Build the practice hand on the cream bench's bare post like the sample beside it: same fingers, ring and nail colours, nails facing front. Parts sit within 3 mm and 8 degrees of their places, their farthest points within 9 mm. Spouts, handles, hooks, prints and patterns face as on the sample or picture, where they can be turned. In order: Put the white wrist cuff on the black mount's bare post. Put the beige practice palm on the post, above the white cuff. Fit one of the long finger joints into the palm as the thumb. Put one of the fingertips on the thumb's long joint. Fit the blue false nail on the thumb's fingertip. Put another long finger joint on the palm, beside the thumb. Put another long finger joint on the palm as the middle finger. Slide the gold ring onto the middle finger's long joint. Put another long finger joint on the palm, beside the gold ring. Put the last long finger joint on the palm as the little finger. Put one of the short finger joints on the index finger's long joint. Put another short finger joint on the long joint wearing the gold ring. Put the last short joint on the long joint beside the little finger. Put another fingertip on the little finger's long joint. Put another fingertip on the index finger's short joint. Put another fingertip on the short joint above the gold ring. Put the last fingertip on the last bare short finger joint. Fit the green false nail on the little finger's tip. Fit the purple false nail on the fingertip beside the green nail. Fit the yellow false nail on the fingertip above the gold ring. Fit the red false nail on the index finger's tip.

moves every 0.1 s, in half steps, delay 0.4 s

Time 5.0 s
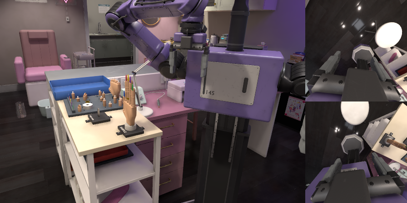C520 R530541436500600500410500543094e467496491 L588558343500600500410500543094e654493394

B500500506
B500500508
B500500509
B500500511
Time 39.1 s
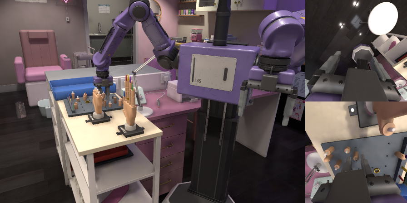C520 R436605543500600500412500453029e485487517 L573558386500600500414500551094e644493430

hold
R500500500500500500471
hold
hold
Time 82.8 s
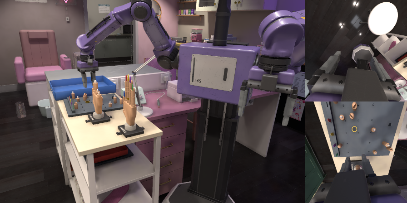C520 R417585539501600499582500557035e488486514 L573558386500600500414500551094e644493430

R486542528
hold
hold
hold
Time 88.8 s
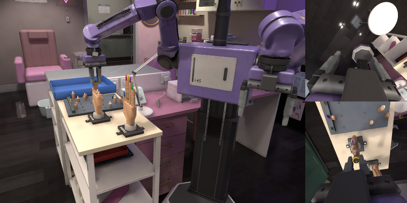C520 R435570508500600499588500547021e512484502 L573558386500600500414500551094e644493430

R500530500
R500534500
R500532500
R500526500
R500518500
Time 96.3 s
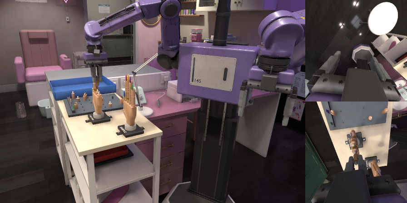C520 R437567503500600500588500548016e516483503 L573558386500600500414500551094e644493430

R500516500
R501524499
R500526500
R500528500
R500528500
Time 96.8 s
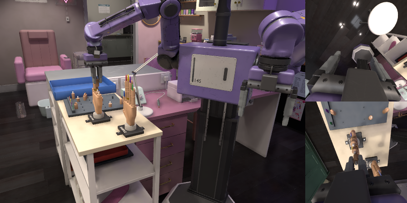C520 R437568503500600500588500548016e516483503 L573558386500600500414500551094e644493430

R500530500
R500538500
R499542499
R499544499
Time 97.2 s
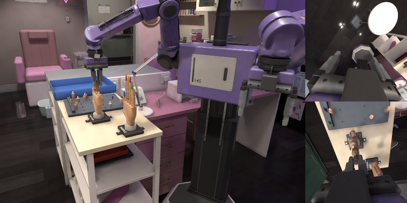C520 R438572502500600500588500548016e514484502 L573558386500600500414500551094e644493430

hold
hold
R499530499
R499518499
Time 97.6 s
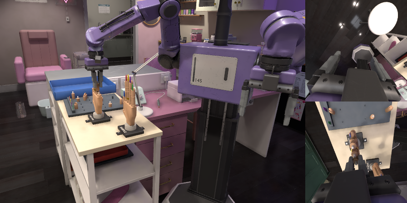C520 R438573502498600500588502548016e514484502 L574558386500600500414500551094e644493430

R499510499
R499502499
R499500499
hold
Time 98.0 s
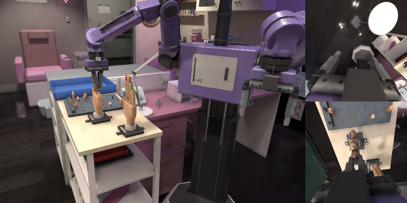C520 R438574502498600500588502548016e514484501 L574558386500600500414500551094e644493430

hold
hold
R500500500500500500514
hold
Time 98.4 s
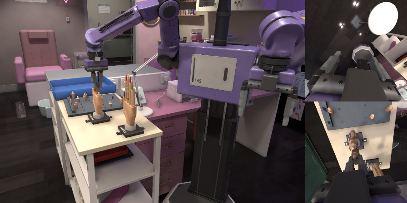C520 R438574502500600500588500548016e514484502 L573558386500600500414500551094e644493430

hold
hold
R500496500
R500484500e507500498
R500466500e513496503
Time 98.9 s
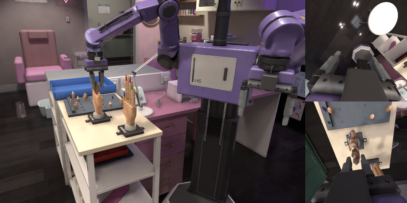C520 R437574502500600500588500548030e514484502 L573558386500600500414500551094e644493430

R500436500e521490513
R497412503e523484523
R487412518e510484525
R474434536e489486525
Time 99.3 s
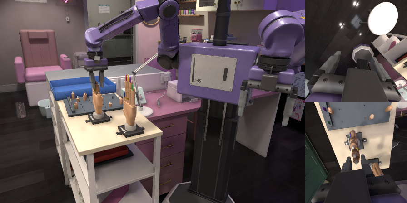C520 R437573502500600500588500548030e514484502 L573558386500600500414500551094e644493430

R455476559e457492524
R438516579e431498524
R425544594e411504525
R419556600e401510527
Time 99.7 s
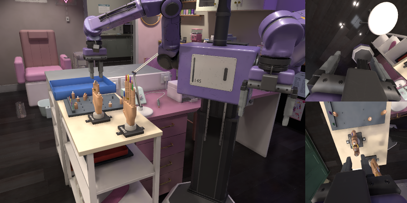C520 R437561503500600500588500548030e517482505 L573558386500600500414500551094e644493430

R420562602e397518532
R420562602e396524536
R421564604e396530542
R420564602e398536546
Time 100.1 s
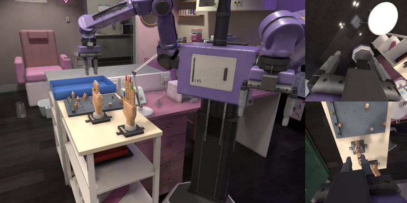C520 R427562515500600500588500548030e508481508 L573558386500600500414500551094e644493430

R418564604e398542551
R418564604e401548557
R418564604e406554561
R420564602e409562566
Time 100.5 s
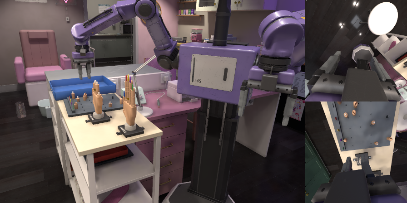C520 R414572531501600500588499548030e492484514 L573558386500600500414500551094e644493430

R420564602500502503500e413570570
R421564601e419576573
R428562593e428578572
R437560583e440578564
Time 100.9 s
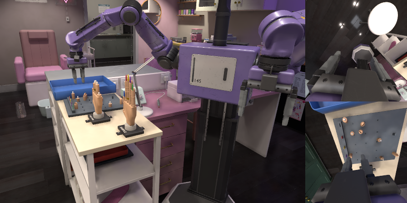C520 R401582547501600500588499548030e476491523 L573558386500600500414500551094e644493430

R455552559
R471540536
hold
R495510506
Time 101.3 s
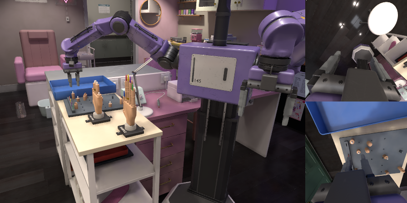C520 R389591562501600500588500547030e463503534 L572558386500600500414500551094e644493430

hold
R500502500500500500500
hold
hold
